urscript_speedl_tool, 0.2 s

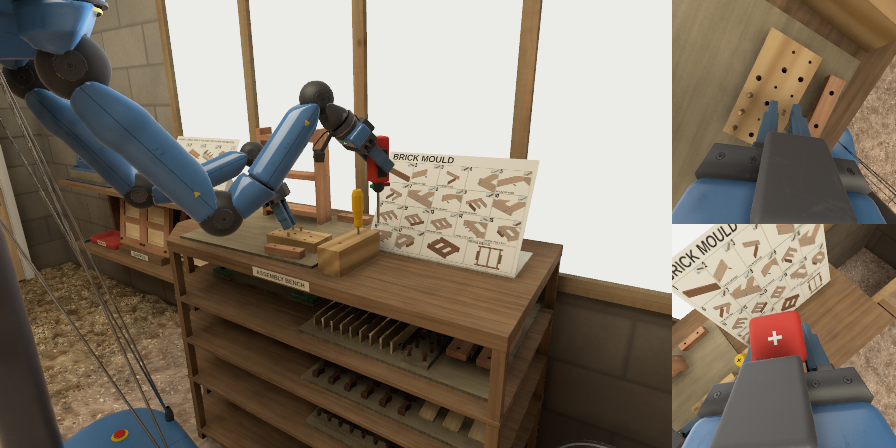R 104 177 1033, 65 70 28, 39 0 -92, 46. L -153 375 1218, 41 91 -11, -26 0 -96, 19. Base. Camera 455, -1 30 95, 100 3 0

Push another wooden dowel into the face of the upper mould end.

speedl(in_tool([0.000, 0.000, 0.000, 0.00, 0.00, 0.00]), a=5) # right
rq_move(156) # right
speedl(in_tool([-0.019, 0.007, 0.036, 0.00, 0.00, 0.00]), a=5) # left
rq_move(203) # left
set_base([0.000, 0.000, 0.00])
